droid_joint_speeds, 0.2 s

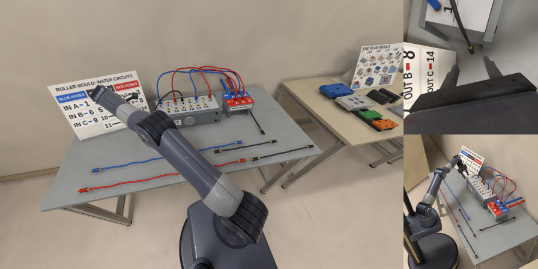R joints -41 68 20 -28 94 100, 620 354 903, 27 -39 -88, -86 -51 -4, 59. Torso joints 404. Base. Head -11 50. Camera 16 140 1425, 62 -13 -77, -20 -98 0

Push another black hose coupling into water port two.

[0.08, 0.13, 0.04, 0.07, -0.08, 0.21, 0.76, 0.000, 0.000, 0.000, 0.00, 0.00, 0.00]
